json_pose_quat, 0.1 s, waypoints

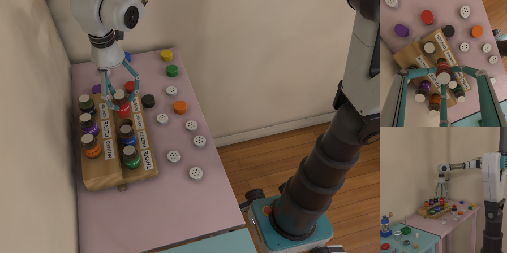R 591 -257 143, -2 2 -100, -53 85 3, 37, tips 0 -24 198, 22 13 199, -22 13 199. Base. Camera 528 386 796, -14 -60 -79, -97 22 0
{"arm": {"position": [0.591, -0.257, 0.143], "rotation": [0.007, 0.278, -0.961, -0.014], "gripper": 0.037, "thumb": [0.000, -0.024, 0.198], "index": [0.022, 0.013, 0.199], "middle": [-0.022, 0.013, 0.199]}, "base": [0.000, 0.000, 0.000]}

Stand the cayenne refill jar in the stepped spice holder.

{"arm": {"position": [0.594, -0.263, 0.114], "rotation": [0.002, 0.278, -0.961, -0.013], "gripper": 0.023, "thumb": [0.000, 0.002, 0.189], "index": [-0.013, -0.007, 0.183], "middle": [0.015, -0.008, 0.183]}}
